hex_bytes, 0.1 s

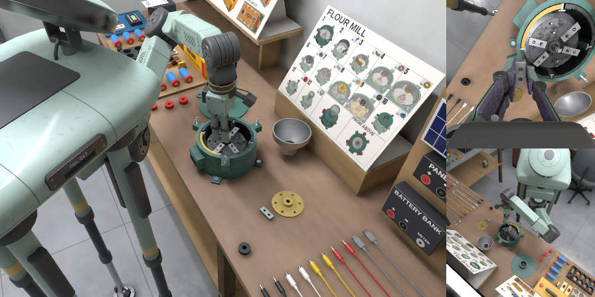R -5 666 712, 1 100 0, 34 0 94, 16. Base. Camera 1651, 0 71 70, 100 0 0

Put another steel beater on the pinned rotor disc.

8968D78918197FA716FFF800800800
